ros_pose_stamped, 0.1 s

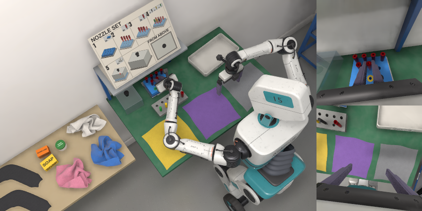R 371 -24 175, 0 0 -100, 0 -100 0, 128. L 725 227 67, 77 0 -64, 0 -100 0, 18. Base. Camera -244 720 1763, 42 -20 -88, -58 -81 -9
right_pose: {position: {x: 0.3715, y: -0.0237, z: 0.1747}, orientation: {x: -1.000, y: 0.000, z: 0.000, w: 0.001}}
right_gripper: {position: 0.1280}
left_pose: {position: {x: 0.7247, y: 0.2269, z: 0.0665}, orientation: {x: 0.906, y: 0.002, z: 0.423, w: 0.000}}
left_gripper: {position: 0.0177}
base: {forward: 0.0000, left: 0.0000, turn_left: 0.000}

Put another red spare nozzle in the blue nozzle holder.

right_pose: {position: {x: 0.3714, y: -0.0238, z: 0.1747}, orientation: {x: -1.000, y: 0.000, z: 0.000, w: 0.000}}
left_pose: {position: {x: 0.7244, y: 0.2270, z: 0.0645}, orientation: {x: 0.906, y: 0.002, z: 0.424, w: 0.000}}
left_gripper: {position: 0.0277}
